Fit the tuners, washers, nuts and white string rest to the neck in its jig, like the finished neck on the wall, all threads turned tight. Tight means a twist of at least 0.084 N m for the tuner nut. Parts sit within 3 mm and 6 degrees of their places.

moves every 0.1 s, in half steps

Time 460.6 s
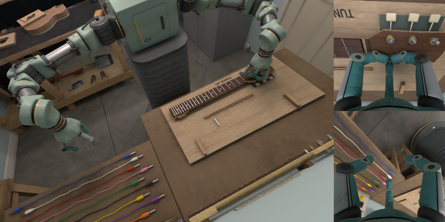C557 R389644312500600500571500570080t500452647i542524647m458524647e344593366 L591672396501600501566499575008t500512632i510495631m489494632e601616466

L498500502502648500500
L498500502502650500500
L498500502502648500500
L498500502504650500500
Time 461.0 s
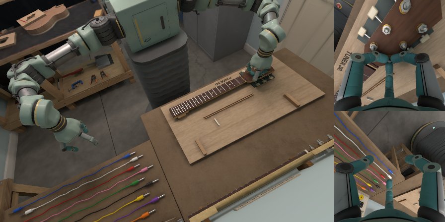C557 R389644312500600500571500570080t500452647i542524647m458524647e344593366 L591672396502600501600499498008t500512632i510495631m490494632e602612465

L498500500504648502500
L498500500504650502500
L498500502504648502500
L498500502504650502500
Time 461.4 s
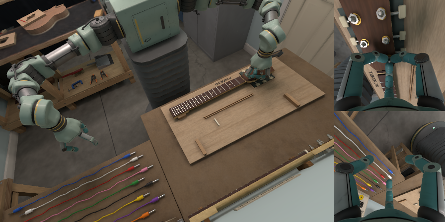C557 R389644312500600500571500570080t500452647i542524647m458524647e344593366 L591672396502600502562500422008t500512632i511495632m490494632e603609464

L498500502504648502500t500496498i495502497m504503497
L498500502506648502500t500495498i494502496m505504497
L498498502506648502500
L498498502506648502500
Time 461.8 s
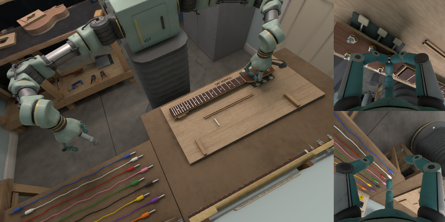C557 R389644312500600500571500570080t500452647i542524647m458524647e344593366 L591672396503600503480504402008t500511632i511494632m490493632e603605463

L498500502506648504500
L498500502504648504500t500496497i493504495
L500500502506648506500
L500500502506648506500
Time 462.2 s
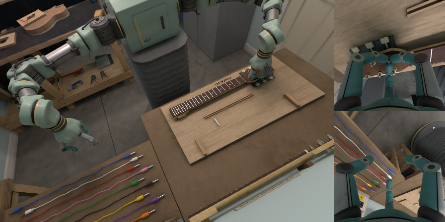C557 R389644312500600500571500570080t500452647i542524647m458524647e344593366 L591672396503600503412505452008t500511632i511494632m490493632e604602463

L500500502506648504500
L498500502506648504500
L498498502506648504500
L500500502506648506500
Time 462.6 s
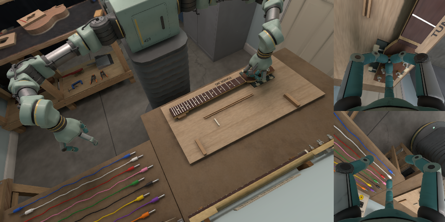C557 R389644312500600500571500570080t500452647i542524647m458524647e344593366 L591672396504600504407502536008t500511632i510494631m490493632e604600462

L500500502506642506500m506505496
L500500502504600504500
L498500502502554502500
hold
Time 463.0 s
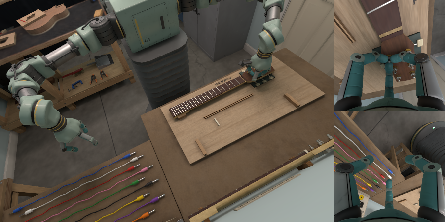C557 R389644312500600500571500570080t500452647i542524647m458524647e344593366 L591672396504600504448499585008t500512632i510494631m490494632e604598461

hold
hold
L498496502t500497498i495502497m504503496
L498492502500490500500t500499499i498501499m502501499
L498490502498450498500t500501500i501500500m499500500
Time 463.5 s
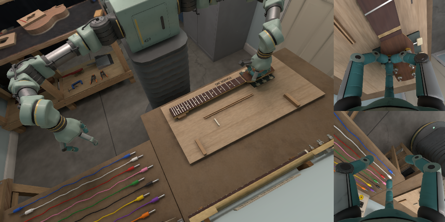C557 R389644312500600500571500570080t500452647i542524647m458524647e344593366 L591672396504600504449498586008t500511632i510494632m489494632e604598461

L500486502496404496500t500502500i502499500m499499500
L500488502494368494500
L500494502494356494500t500502500
L500498502494352494500m499500500
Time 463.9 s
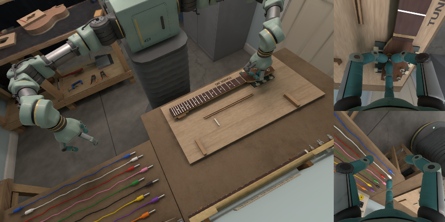C557 R389644312500600500571500570080t500452647i542524647m458524647e344593366 L591670396504600504407502538011t500513632i512493632m489493632e604599462

L500498502494352494500i501499501
L500498502494352494500
L500498502494352494500t500500501
L500498502494352494500
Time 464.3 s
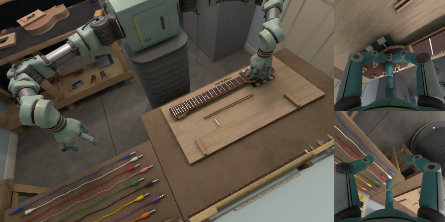C557 R389644312500600500571500570080t500452647i542524647m458524647e344593366 L591670396504600504412505454013t500514632i513493632m488493632e604602462

L500498502494352494500
L500498502494352494500
L500498502494352494500e498514496
L500498502494352494500
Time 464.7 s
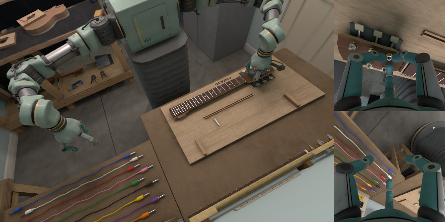C557 R389644312500600500571500570080t500452647i542524647m458524647e344593366 L591670396504600504479505402013t500514633i513493632m488493632e603605463

L500498502494352494500
L500498502494352494500
L498498502494352494500
L500498502494352494500
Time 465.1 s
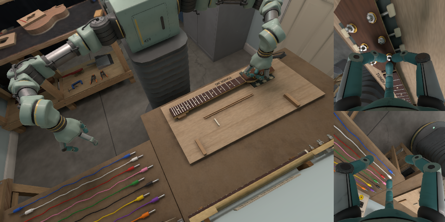C557 R389644312500600500571500570080t500452647i542524647m458524647e344593366 L591670396504600504562501421013t500514633i513493632m488493632e603608463

L498498502494354494500
L500498502494354494500
L500498502494352494500
L500498502494352494500
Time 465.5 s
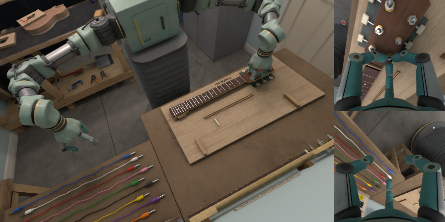C557 R389644312500600500571500570080t500452647i542524647m458524647e344593366 L591670396504600504600496496013t500514633i513493632m488493632e602612463

L500498502494352494500
L500500502494352494500
L500504502494360494500
L500506502496400496500
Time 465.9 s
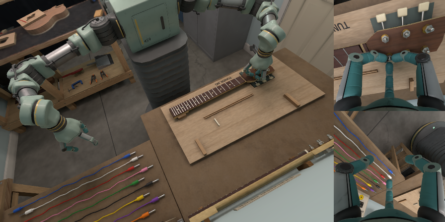C557 R389644312500600500571500570080t500452647i542524647m458524647e344593366 L591671396504600504568494573013t500514633i513493632m488493632e601617463

L500508502t500495499i497502500m503502500
Li496502500m504502500
L500502502500496500500t500495500i496502500
Lt500501500i496503500m500500501
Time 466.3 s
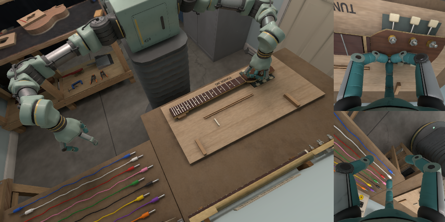C557 R389644312500600500571500570080t500452647i542524647m458524647e344593366 L591672396504600504549494587008t500512633i510494633m490494633e601618463

Lt500499499i498501499m502502499
L498502502500502500500t500496497i496503496m505503496
L500502502500510500500
L500502502502548502500i496502497
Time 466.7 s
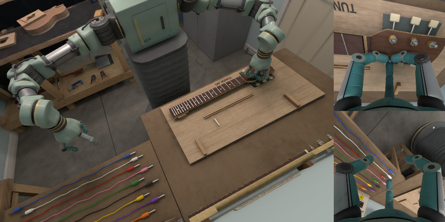C557 R389644312500600500571500570080t500452647i542524647m458524647e344593366 L591672396504600504549494587008t500512633i510495632m490494633e601618463

L500500502504590504500t500495497i495502497m506503496
L500500502506624506500i494503496m507504496
L500500502506636506500
L500500502506640506500t500493496i493504495m508504495
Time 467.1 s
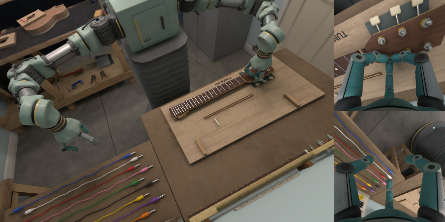C557 R389644312500600500571500570080t500452647i542524647m458524647e344593366 L591672396504600505590495544008t500512633i510495632m490494632e602615463

L500500502506640506500i492504494m508505494
L498502502506640506500t500492495m509505493
L498502502506640506500
L498502502506640506500
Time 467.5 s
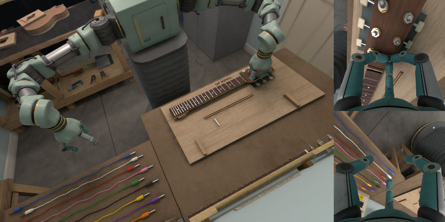C557 R389644312500600500571500570080t500452647i542524647m458524647e344593366 L591672396504600504593498464008t500512633i510494633m490494632e602611463

L498500502508640506500
L498500502508638506500
L498500502508638506500t500493496i491505493
L498500502508638506500
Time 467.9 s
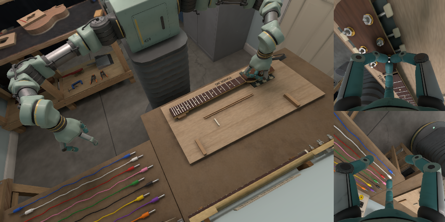C557 R389644312500600500571500570080t500452647i542524647m458524647e344593366 L592672396505600505538503408008t500511632i510494633m490494632e603607462

L498500502508640506500
L498500502508640506500
L498500502508638508500
L498500502508638508500
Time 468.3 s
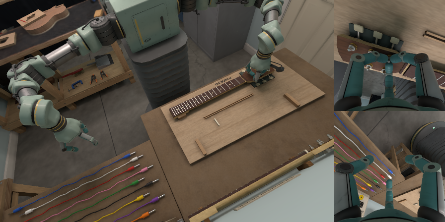C557 R389644312500600500571500570080t500452647i542524647m458524647e344593366 L591672396505600506458507409008t500511632i510494633m490493633e603604461

L498500502508638508500
L498500502508638508500
L498500502508638508500
L500500502508638508500
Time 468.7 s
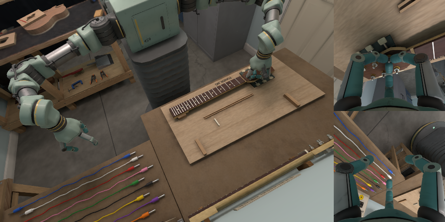C557 R389644312500600500571500570080t500452647i542524647m458524647e344593366 L591672396505600506405507468008t500511632i510493633m490493633e603601461

L500502502508640508500
L500502502508640506500
L500502502508638506500
L500502502510638509500
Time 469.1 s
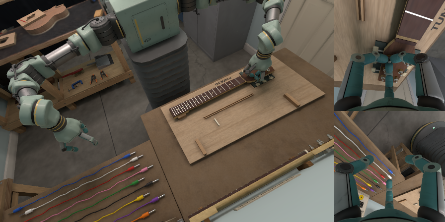C557 R389644312500600500571500570080t500452647i542524647m458524647e344593366 L591672396506600506412503548008t500511632i510494632m490493633e604599460

L500502502510630509500
L500500502506594506500
hold
hold
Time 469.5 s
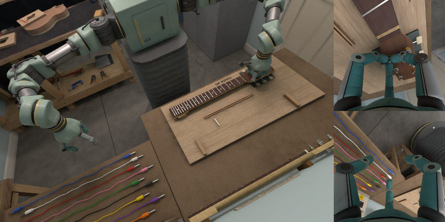C557 R389644312500600500571500570080t500452647i542524647m458524647e344593366 L591672396506600506455497589008t500511633i510494632m490494633e604596460

hold
L498500502500500500500
Lt500495497i493504496m507505495
L498498502t500498499i498502498m503502498
L498494502500492500500t500501500i501500500m499500500
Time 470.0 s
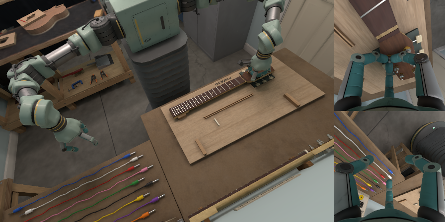C557 R389644312500600500571500570080t500452647i542524647m458524647e344593366 L591672396506600506456497590008t500511633i510494632m490494633e604596460

L500490502498450496500t500502500i502499500m498499500
L500486502494404494500t500503500
L500488502492368492500
L500492502490356491500
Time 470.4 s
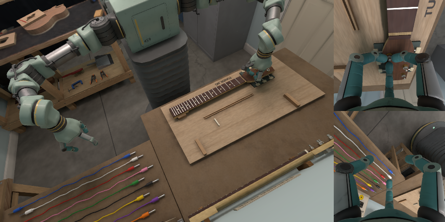C557 R389644312500600500571500570080t500452647i542524647m458524647e344593366 L591670396506600506416501554012t500514633i512493632m488493633e604597460

L500498502492354492500i501500500
L500498502493352490500
L500498502493352490500
L500498502491352490500
